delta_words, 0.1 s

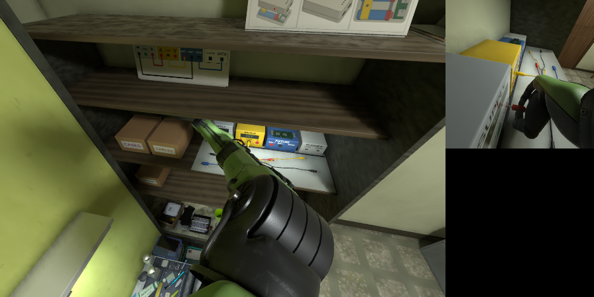R 21 631 667, 7 91 40, 94 8 -33, 1, tips 18 34 107, 19 56 108, 7 44 64, -10 43 57. Base. Head -63 45. Camera 1610, 0 71 71, 100 0 0

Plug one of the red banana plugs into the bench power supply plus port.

R up 1 away 3 tipleft 1 close 1t500503498i501495498m500500500r500500500 B500500500 E500500
